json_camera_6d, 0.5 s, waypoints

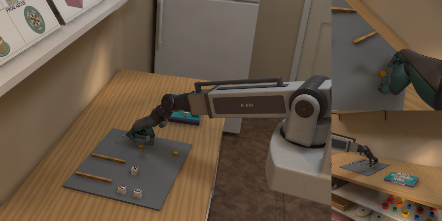R -102 136 1753, -8 88 46, -98 -16 15, 15, tips 17 24 104, 17 71 105, 6 36 87, -9 31 78, -18 32 70. Base. Camera 1753, 5 -89 -46
{"arm": {"position": [-0.102, 0.136, 1.753], "rotation": [-0.208, 0.439, -0.874, -0.975, -0.163, 0.150], "gripper": 0.015, "thumb": [0.017, 0.024, 0.104], "index": [0.017, 0.071, 0.105], "middle": [0.006, 0.036, 0.087], "ring": [-0.009, 0.031, 0.078], "little": [-0.018, 0.032, 0.070]}, "base": [0.000, 0.000, 0.000]}

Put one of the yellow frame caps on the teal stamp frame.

{"arm": {"position": [-0.100, 0.148, 1.757], "rotation": [-0.209, 0.439, -0.874, -0.975, -0.164, 0.151], "gripper": 0.009, "thumb": [0.018, 0.028, 0.104], "index": [0.017, 0.066, 0.105], "middle": [0.006, 0.036, 0.087], "ring": [-0.009, 0.031, 0.077], "little": [-0.018, 0.032, 0.071]}, "base": [0.000, 0.000, 0.000]}
